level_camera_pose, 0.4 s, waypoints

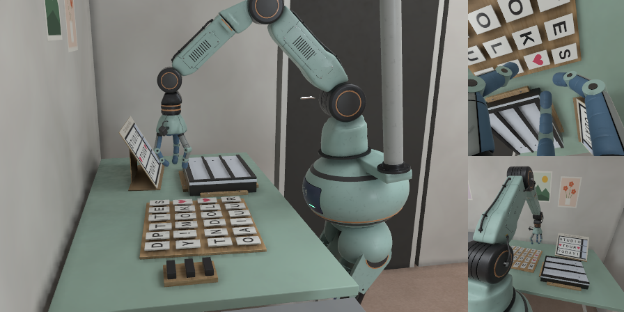R -189 385 1372, 0 100 0, -78 0 62, 42, tips 0 -49 147, 17 10 147, -17 10 147. Base. Camera 541, 0 26 97, 100 0 0
R453596593500600500422500562042t500500500i500500500m500500500 B500500500

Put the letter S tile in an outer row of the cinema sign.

R446602596500600500465500594042
